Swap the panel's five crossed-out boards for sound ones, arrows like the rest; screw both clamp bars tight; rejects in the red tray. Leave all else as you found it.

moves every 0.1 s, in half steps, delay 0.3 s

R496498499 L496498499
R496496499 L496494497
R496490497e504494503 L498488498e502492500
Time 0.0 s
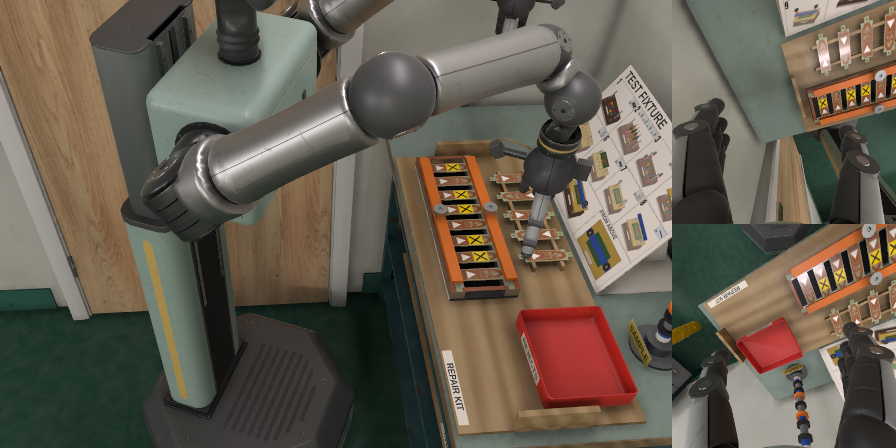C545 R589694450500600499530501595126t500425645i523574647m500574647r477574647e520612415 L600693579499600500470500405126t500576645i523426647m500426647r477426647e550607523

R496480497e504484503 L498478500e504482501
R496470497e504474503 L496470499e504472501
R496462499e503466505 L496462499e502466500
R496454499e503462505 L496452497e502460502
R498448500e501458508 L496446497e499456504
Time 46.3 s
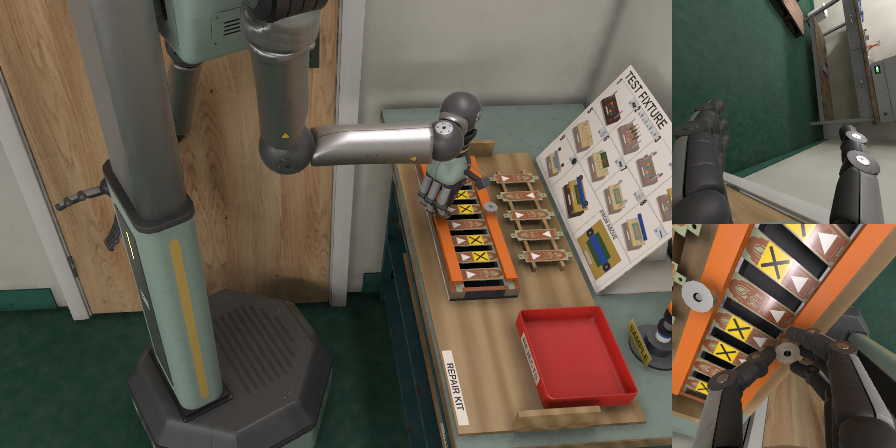C545 R566745511500600500427500431024t500482645i523512646m500524647r477514646e486691488 L361796540435547440438422507126t500576645i523426647m500426647r477426647e430692575

R500490500494500507500r500499500
R500484500492500509500i500499500
R504480493493520507500
R508478479497554505500
R514482462500584502500e507500497
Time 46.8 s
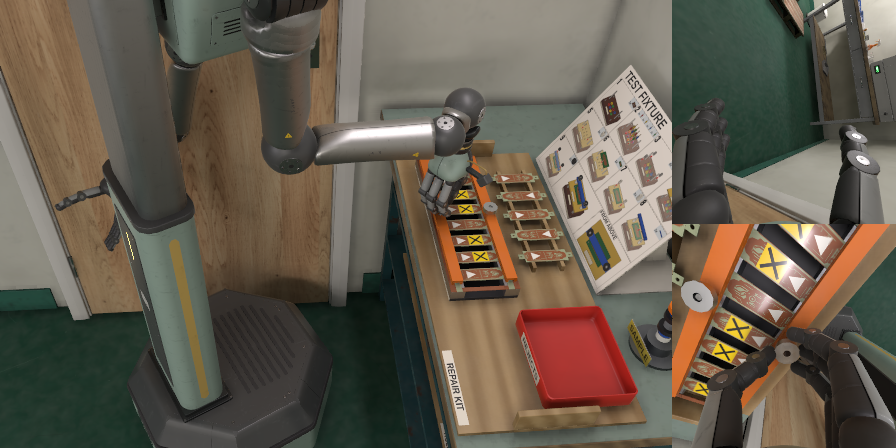C545 R566743511495600495428493431024t500482645i523512646m500524647r477514646e488691489 L361796540435547440438422507126t500576645i523426647m500426647r477426647e430692575

R521490447498600500500e506504481
R528496434498608500500t500507497m500490497e509504477
R528500432500610500500t500508497i500499499m500489497r500499499
R528502432500610498500t500509497
R526502434498610498500t500510496i500498499m500488497r500498499
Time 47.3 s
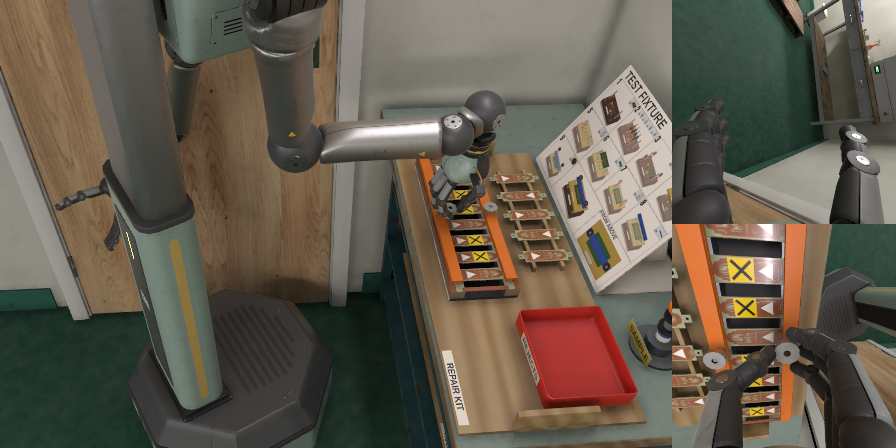C545 R571739500489599500401489502024t500482645i523511646m500524647r477513646e490691488 L361796540435547440438422507126t500576645i523426647m500426647r477426647e430692575

R520500433498608500500t500513495i500498499m500486496r500498499
R516502432498608498500i500498499r500498499
R510502433498608498500
R500502433500608500500t500511496m500484495
R491502433500608500500
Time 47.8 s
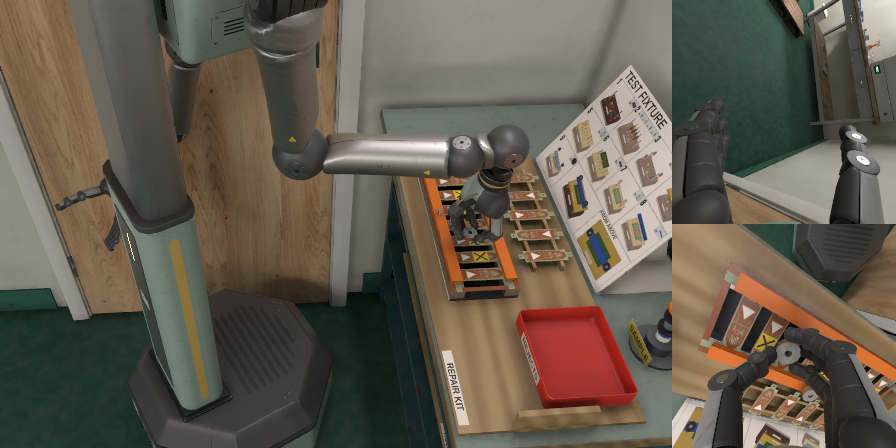C545 R578740482495599509453489588023t500484644i523509644m500525648r477511644e492692484 L361796540435547440438422507126t500576645i523426647m500426647r477426647e430692575

R485500434498608498500
R483502433498608498500t500509496
R483502433498608500500
R485510434498608500500
R487522436500608498500
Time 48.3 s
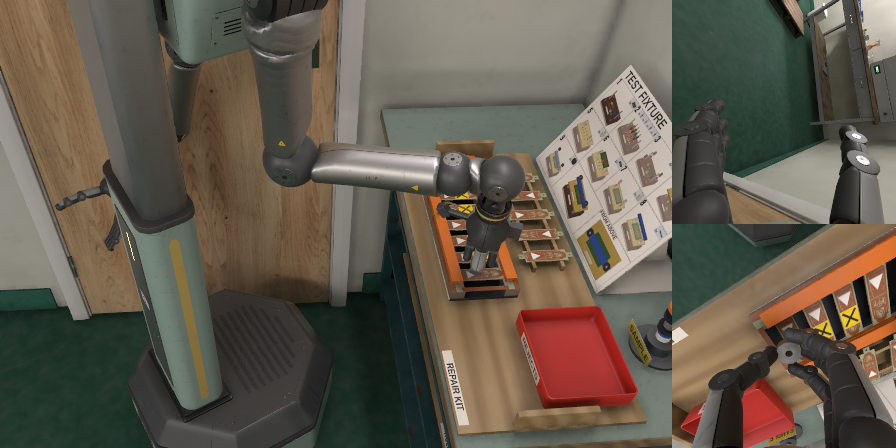C545 R576742464506599509552489585023t500485644i523509644m500525648r477510644e487692480 L361796540435547440438422507126t500576645i523426647m500426647r477426647e430692575

R488540449500592498500
R493560474498558500500
R496562489498532502500t500511496i500499500m500483495r500499500
R498546498500514500500
R498524500500504498500
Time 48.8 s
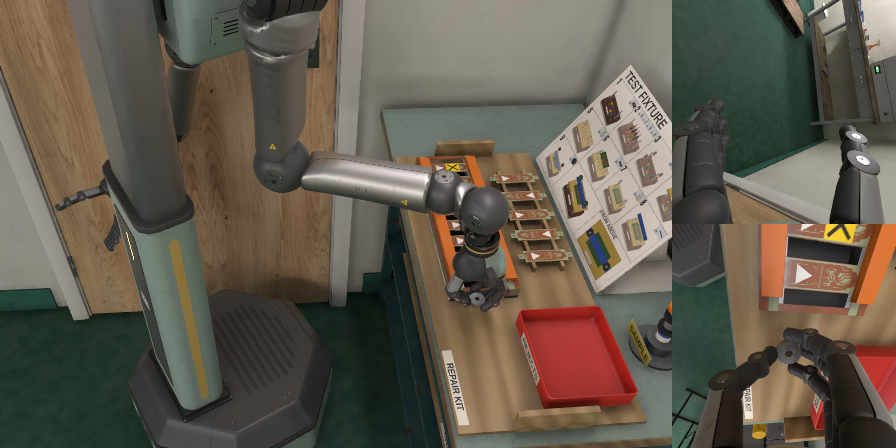C545 R574751449510599502598489515023t500485644i523509644m500525648r477510644e485692478 L361796540435547440438422507126t500576645i523426647m500426647r477426647e430692575

R498508502t500506498i500502501m500485496r500502501
R498500500498500500500t500502500i500504502m500487497r500504502
Rm500488497
Ri500503501r500503501
Rt500502499i500500499m500495499r500500499
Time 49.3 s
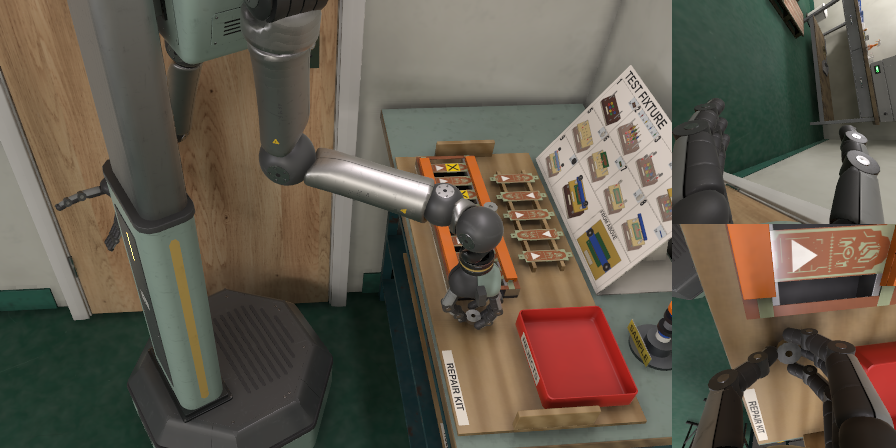C545 R574758449511599501599489508023t500484645i523509645m500525648r477511645e486692481 L361796540435547440438422507126t500576645i523426647m500426647r477426647e430692575

Rt500501499i500498499m500501500r500498499
R498500500502498500500t500500499i500499499r500499499
Rm500501500
R500498500500498500500t500499500i500501500m500501500r500501500
R502496500500496500500t500499500i500502500r500502500
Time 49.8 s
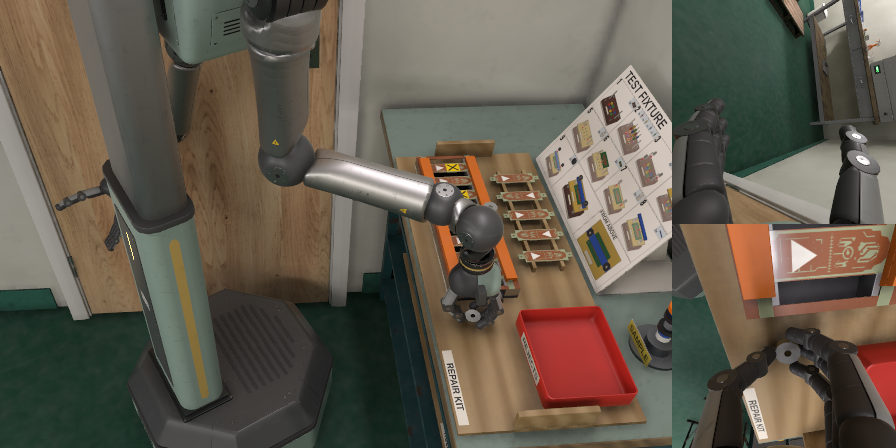C545 R574758449510599501599489509026t500482645i523510645m500526648r477512645e486692481 L361796540435547440438422507126t500576645i523426647m500426647r477426647e430692575

R502492500t500494500i500506500m500505499r500506500
R500486500500498500500t500491500i500513501m500506499r500511501
R500472498500508502500t500490500i500514502m500506499r500512502
R500454498498528508500m500502499r500510501
R502440509500552510500i500506501m500499500r500506501
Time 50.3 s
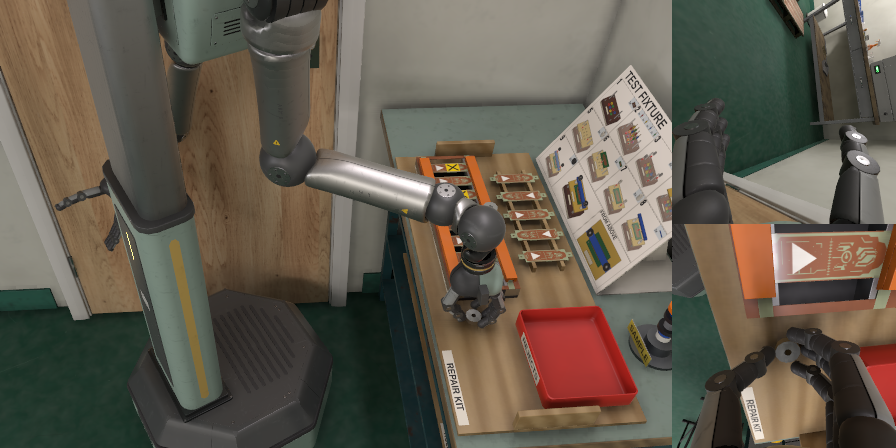C545 R574756449510599502599490511034t500478645i523516645m500530647r477517645e486692481 L361796540435547440438422507126t500576645i523426647m500426647r477426647e430692575

R505438524504576511500i500503500m500497500
R511450543504594509500i500502500m500497500
R518468563503604507500m500497500
R521486578502608502500m500497500e551490460
R523494584502612500500e556490477
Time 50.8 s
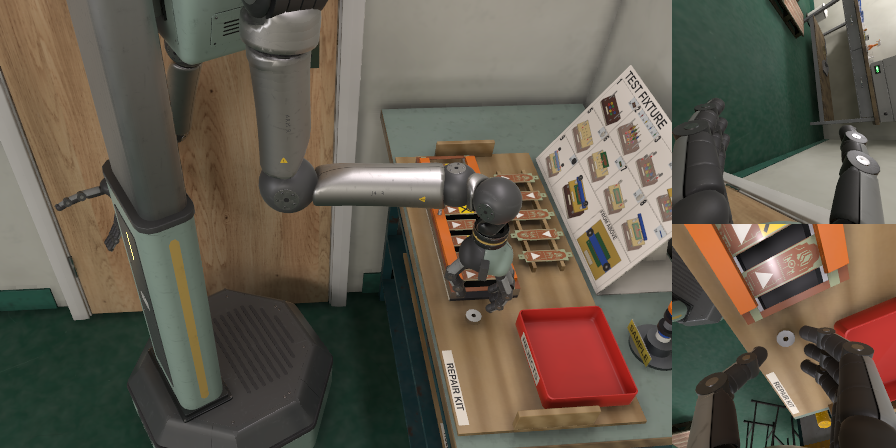C545 R576742454502600499590498456041t500471645i523527646m500530647r477527647e490691460 L361796540435547440438422507126t500576645i523426647m500426647r477426647e430692575

R521498584502610498500e557490491
R521498584500610498500e559490502
R520498582500608500500e554490513
R520498580500604500500e545494530
R521498578500602498500e533498539
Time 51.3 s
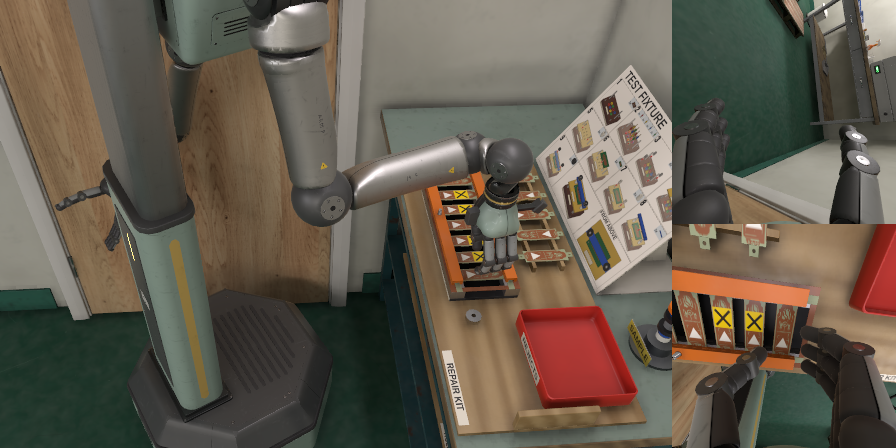C545 R582740476500600500508500400039t500471645i523527646m500527647r477527647e505688454 L361796540435547440438422507126t500576645i523426647m500426647r477426647e430692575

R519498577500602498500e530500545
R519498575500600498500e529498547
R521496578500602498500e530496553
R519498577500600498500e527494557
R516498562500582498500e523492548
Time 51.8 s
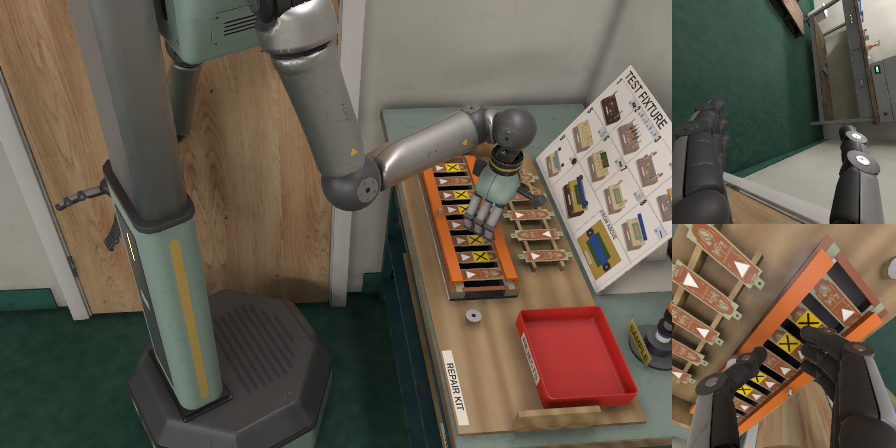C545 R588740498500600500422500437039t500471645i523527646m500527647r477527647e515687464 L361796540435547440438422507126t500576645i523426647m500426647r477426647e430692575

R509498545500560498500e515494538
R503498523500532500500e504498521
R498498508502512500500e500500508
R498498498
hold
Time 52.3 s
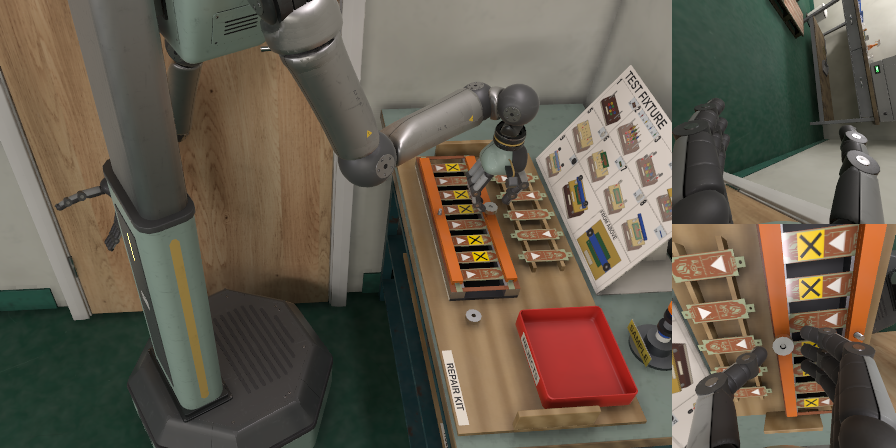C545 R592740513500600499400500498039t500471645i523527646m500527647r477527647e520686475 L361796540435547440438422507126t500576645i523426647m500426647r477426647e429692575

hold
hold
R498512500498526500500
R498524500498550498500
R500526500500548498500
R500522500500534500500
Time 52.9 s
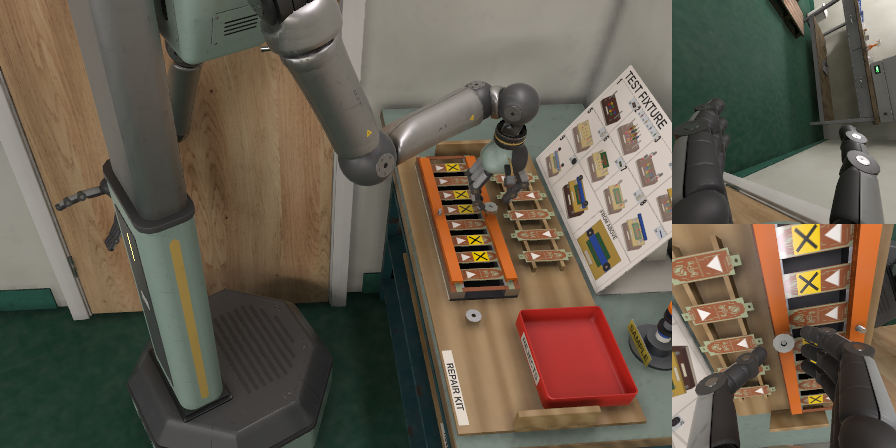C545 R592741513500600500400500502039t500471645i523527646m500527647r477527647e521686477 L361796540435547440438422507126t500576645i523426647m500426647r477426647e430692575

R498514500500518500500
hold
hold
hold
R500498498500498500500t500503500i500497500m500496500r500497500
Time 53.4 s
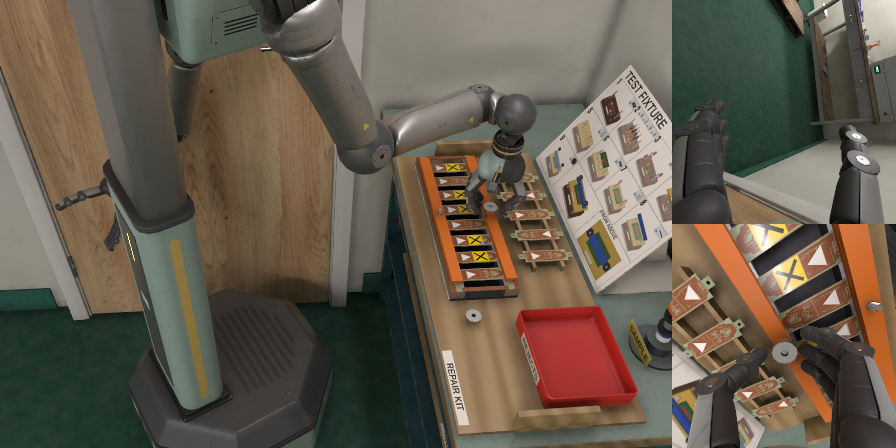C545 R592747513500600500406500534039t500471645i523527646m500527647r477527647e519686483 L361796540435547440438422507126t500576645i523426647m500426647r477426647e430692575

R502498498500496500500t500507500i500493500m500493500r500493500
R504498499500494500500t500510500i500490500m500490500r500490500
R504498499500490500500t500503500i500499500m500499500r500499500
R502498498500482500500t500503498i500500499m500497498r500500499
R500498498500470500500t500509496i500498498m500493497r500498498
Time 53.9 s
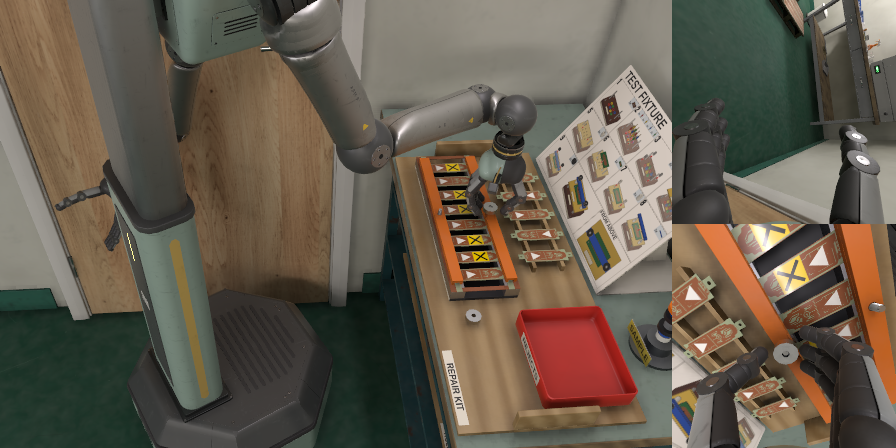C545 R593747513500600500405500532031t500475645i523523646m500524647r477523647e520686484 L361796540435547440438422507126t500576645i523426647m500426647r477426647e430692575

R500498500500438500500t500516493i500493497m500488496r500492497
R500498500500406500500t500515494i500493498
R500498502500392500500t500514495i500492498m500485496r500492498
R498498502502386500500m500484496
R496498499502386500500i500496500m500482496r500496500
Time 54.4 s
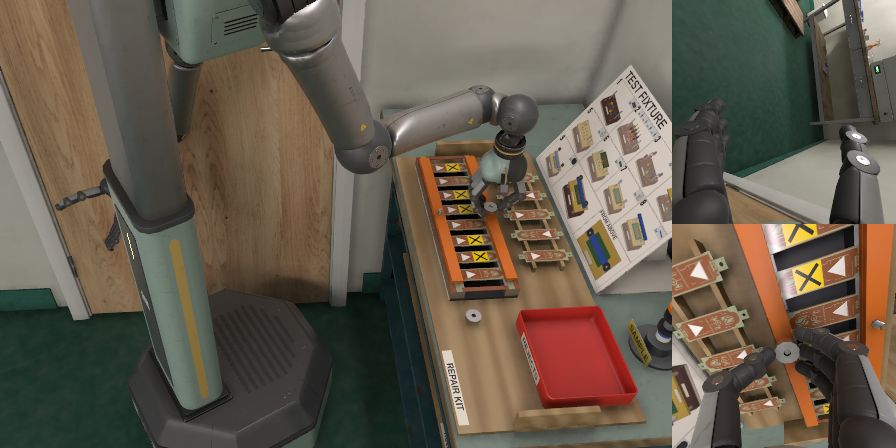C545 R593747513499600500400499494023t500483642i523517644m500524647r477517644e517687482 L361796540435547440438422507126t500576645i523426647m500426647r477426647e430692575

R494498499502388500500t500513495i500497500m500481495r500497500
R494498499500386500500
R494498499500388500500t500514495i500498500r500498500
R495500497502388500500t500515494i500498500m500481494r500498500
R495500495502388500500m500480494
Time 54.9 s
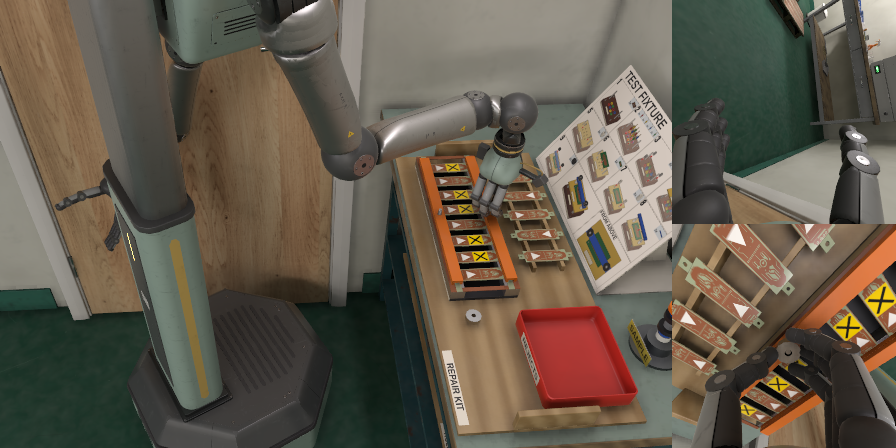C545 R592746514499600500457500410022t500484643i523510643m500524647r477510643e512689480 L361796540435547440438422507126t500576645i523426647m500426647r477426647e430692575

R495500495502386500500
R497500495502388500500
R497500493500388500500
R497500493500388500500
R499500494500388502500
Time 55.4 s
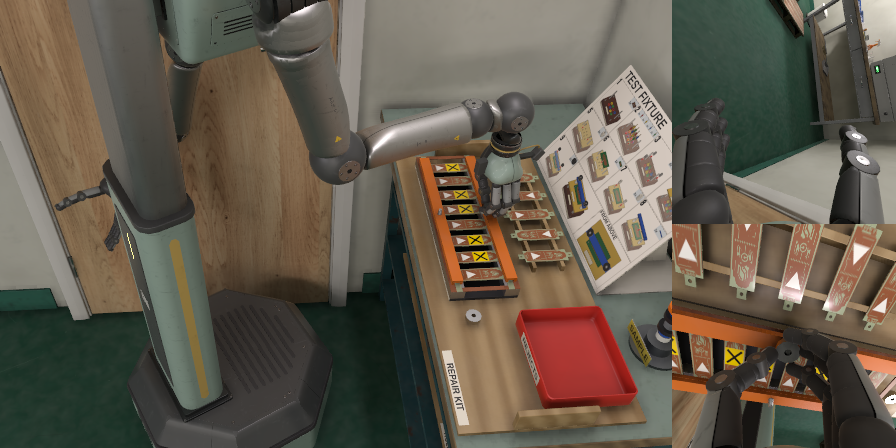C545 R591746514500600500558500419022t500484643i523508643m500524647r477508643e507690480 L361796540435547440438422507126t500576645i523426647m500426647r477426647e430692575

R499500494500388502500
R501500494502388502500
R502500492502388502500
R503500495502386502500
R503500495500386502500e520494512
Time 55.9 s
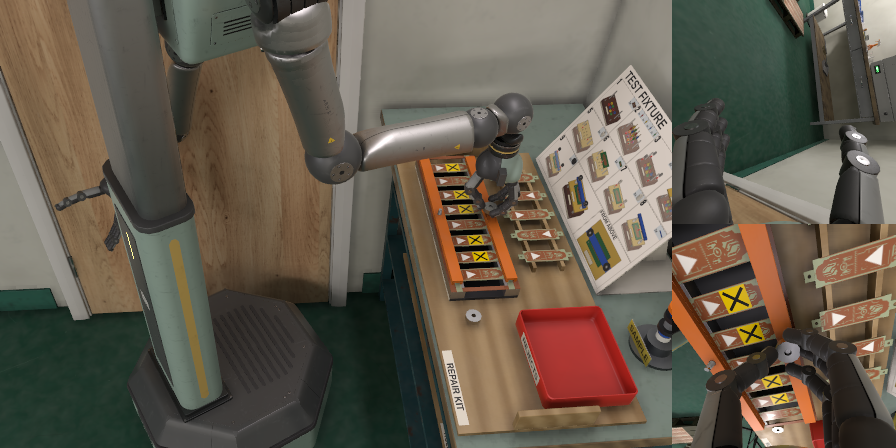C545 R591746513500600500599500511022t500484643i523508643m500524647r477508643e507690481 L361796540435547440438422507126t500576645i523426647m500426647r477426647e430692575

R503500495500388500500
R505500497502388500500
R505500497500386502500
R504500499500386502500
R504500499500388502500t500515494i500499500m500478494r500499500
